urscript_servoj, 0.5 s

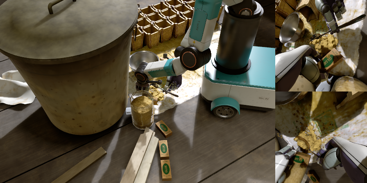R joints 23 8 -60 58 20 -13 152, 318 112 63, 34 90 -29, -9 -27 -96, 0, tips 15 41 121, 24 53 121, 6 55 122, -8 29 64, -17 31 56. L joints 27 17 -30 65 29 -47 -74, 426 179 46, 8 42 -91, -8 91 41, 37, tips 15 -19 122, 24 -71 123, 6 -71 122, -8 -28 65, -16 -31 57. Torso joints 6. Camera 182 1193 1204, 18 -67 -72, -98 -22 -4
servoj([0.4004, 0.1387, -1.0474, 1.0161, 0.3503, -0.2348, 2.6611]) # right
rq_move(255) # right
set_thumb([0.015, 0.041, 0.121]) # right
set_index([0.024, 0.053, 0.121]) # right
set_middle([0.006, 0.055, 0.122]) # right
set_ring([-0.008, 0.029, 0.064]) # right
set_little([-0.017, 0.031, 0.056]) # right
servoj([0.4788, 0.2920, -0.5208, 1.1385, 0.5095, -0.8234, -1.2896]) # left
rq_move(155) # left
set_thumb([0.015, -0.019, 0.122]) # left
set_index([0.024, -0.071, 0.123]) # left
set_middle([0.006, -0.071, 0.122]) # left
set_ring([-0.008, -0.028, 0.065]) # left
set_little([-0.016, -0.031, 0.057]) # left
set_torso([0.006])

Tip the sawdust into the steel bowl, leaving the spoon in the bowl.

servoj([0.4585, 0.3712, -1.2259, 1.2650, 0.4927, -0.1329, 2.6430]) # right
set_thumb([0.016, 0.053, 0.116]) # right
set_index([0.022, 0.046, 0.118]) # right
set_middle([0.006, 0.051, 0.120]) # right
set_ring([-0.008, 0.029, 0.063]) # right
set_little([-0.017, 0.031, 0.057]) # right
servoj([0.2779, 0.3776, -0.4572, 1.3598, 0.5822, -0.7903, -1.2808]) # left
rq_move(195) # left
set_thumb([0.016, -0.030, 0.119]) # left
set_index([0.023, -0.063, 0.122]) # left
set_middle([0.006, -0.067, 0.121]) # left
set_ring([-0.008, -0.028, 0.063]) # left
